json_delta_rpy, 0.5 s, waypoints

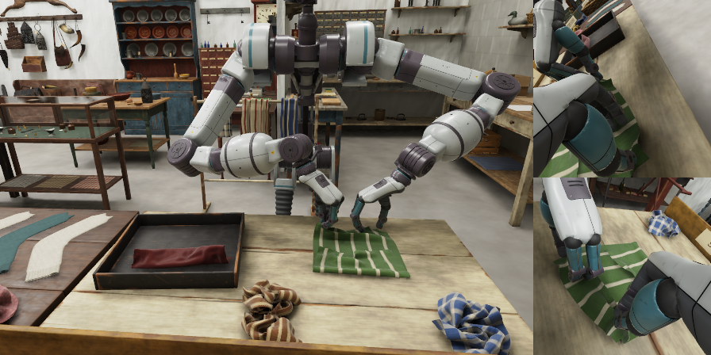R 488 79 868, -17 2 -99, 69 71 -10, 0, tips 19 49 154, 26 61 154, 5 61 155. L 437 221 835, 2 -2 -100, -24 97 -2, 45, tips 21 -25 153, 30 -90 155, 6 -91 155. Base. Camera 1499 11 1402, -93 -11 -36, -11 99 -2

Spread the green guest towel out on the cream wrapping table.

{"right": {"position": {"x": -0.1, "y": 0.0, "z": -0.1}, "thumb": {"thumb_x": 5.1, "thumb_y": 27.2, "thumb_z": -10.7}, "index": {"index_x": 2.7, "index_y": -16.6, "index_z": -6.6}, "middle": {"middle_x": 1.1, "middle_y": -8.1, "middle_z": -4.6}}, "left": {"position": {"x": -0.5, "y": 0.0, "z": -16.2}, "thumb": {"thumb_x": -0.1, "thumb_y": 0.7, "thumb_z": 0.0}, "index": {"index_x": -0.1, "index_y": 0.1, "index_z": 0.0}, "middle": {"middle_x": 0.0, "middle_y": -0.2, "middle_z": 0.1}}, "base": {"forward": -0.1, "left": -0.1, "turn_left": 0.0}}
